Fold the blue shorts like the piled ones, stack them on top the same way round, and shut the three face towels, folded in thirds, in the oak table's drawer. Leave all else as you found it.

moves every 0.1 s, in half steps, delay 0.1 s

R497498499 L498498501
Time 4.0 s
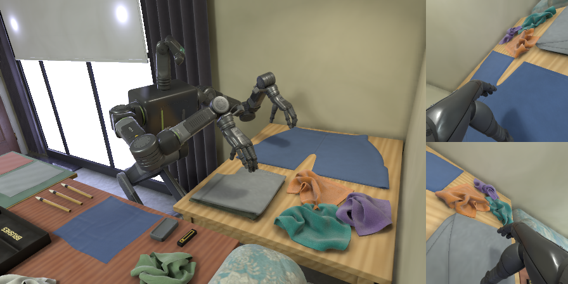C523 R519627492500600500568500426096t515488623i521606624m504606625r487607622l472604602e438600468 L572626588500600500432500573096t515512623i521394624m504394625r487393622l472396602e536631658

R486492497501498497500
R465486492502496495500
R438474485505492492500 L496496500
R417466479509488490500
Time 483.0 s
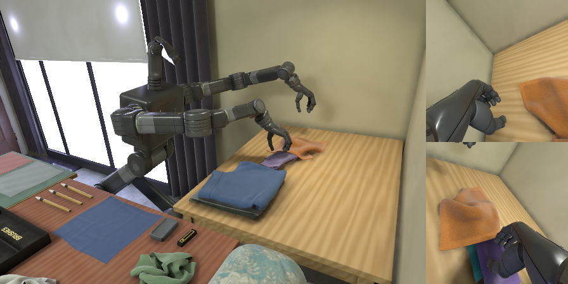C523 R563642551500600500600500494036t515521624i521572625m504573625r488573621l473576609e479588499 L606618610495600500401495510030t515476624i521431625m504431626r488431621l472428610e525587662

R500500500
R506504498
R509512496
R509516495
R507522495e503526507
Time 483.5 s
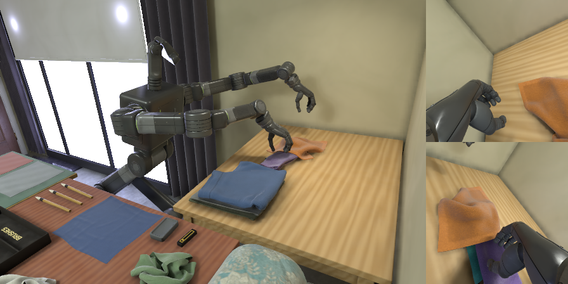C523 R564643551500600500600500494036t515521624i521572625m504573625r488573621l473576609e479589500 L606618610495600500401495510030t515476624i521431625m504431626r488431621l472428610e525587662

R503524497e502532506
R499524498e502534506
R497518499e501528504
R497512499e501522504
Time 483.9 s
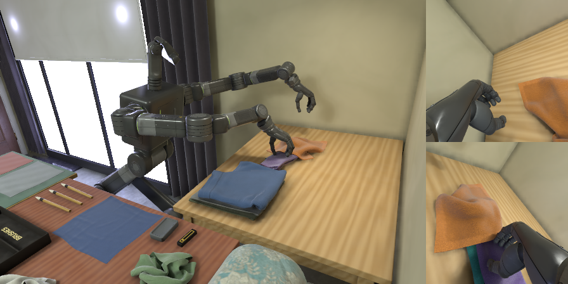C523 R565649550500600500600500494036t515521624i521572625m504573625r488573621l473576609e479595500 L606618610495600500401495510030t515476624i521431625m504431626r488431621l472428610e525587662

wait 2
Rm500500501
Rt499500500
R496502500
R493502503501504502500
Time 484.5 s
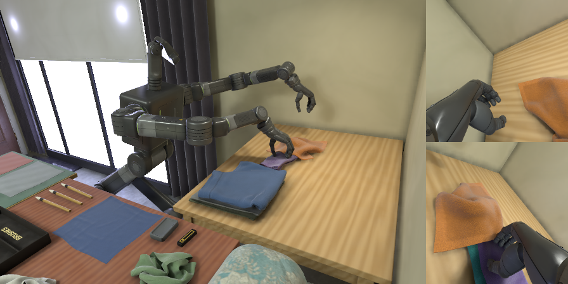C523 R565650550501600500600499494036t515521624i521572625m504572625r488573621l473576609e479596500 L606618610495600500401495510030t515476624i521431625m504431626r488431621l472428610e525587662

R487502505501508502500
R478500511501512502500
R473500515500516500500t501499501m500499500
R472500517500518500500i501500500
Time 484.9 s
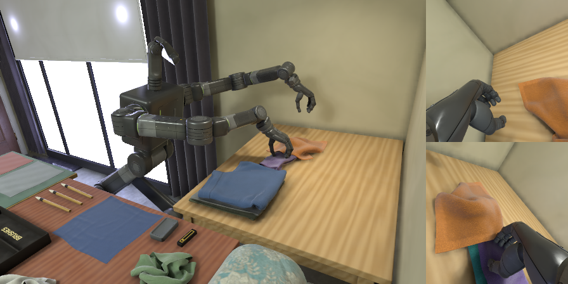C523 R563649552500600500599500488036t514522624i521573625m504573626r488573621l473576609e479595501 L606619610495600500401495510030t515476624i521431625m504431626r488431621l472428610e525587662

R473502519500518500500
R473502519501518502500
R473502519501518502500
R473502519500518500500t501499500i500499501
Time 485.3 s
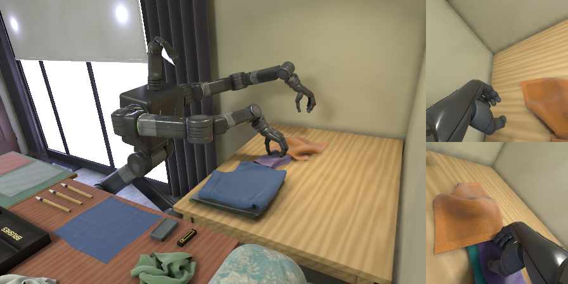C523 R560649555501600500597499478036t515522625i521573625m504573626r488573621l473576609e480595502 L606618610495600500401495510030t515476624i521431625m504431626r488431621l472428610e525587662

R474502521500518500500
R475502523501518502500
R476500522501518502500i500499500
R476502522501518502500
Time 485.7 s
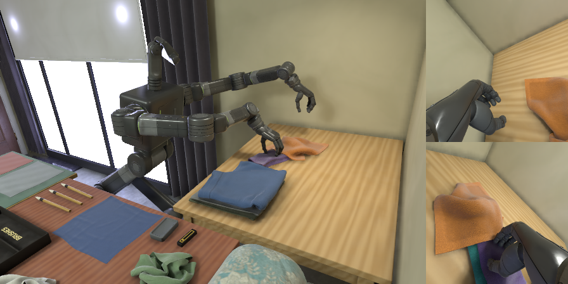C523 R556649558501600500594499466036t515522625i521572626m504573626r488573621l473576609e481594505 L606618610495600500401495510030t515476624i521431625m504431626r488431621l472428610e525587662

R476502522500518500500t501498500i500500499
R478502526500518500500
R480500525501518502500
R483502522501516502500
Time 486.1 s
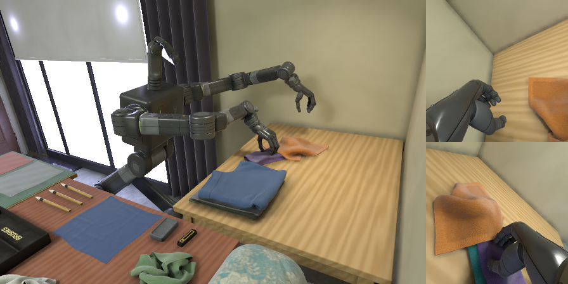C523 R552649563501600500589499454036t515521625i521572625m504572626r488573621l473576609e482594510 L606618610495600500401495510030t515476624i521431625m504431626r488431621l472428610e525587662

R485502517501512502500
Rm500499499
hold
hold
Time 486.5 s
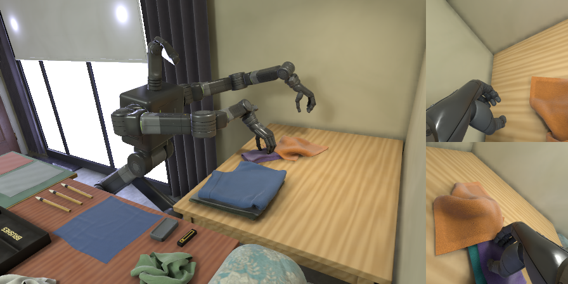C523 R550650566501600500585500448036t515521624i521572625m504572625r488573621l473576609e483594513 L606618610495600500401495510030t515476624i521431625m504431626r488431621l472428610e525587662

Rt500499500
Ri500499500
hold
Rm500499501
hold
R496494501 L493496498
R496476501 L486496497500498500500
R496460501500496500500t500501500r500499500l500499500 L476496494
R496448500498492501500 L464496490500496500500
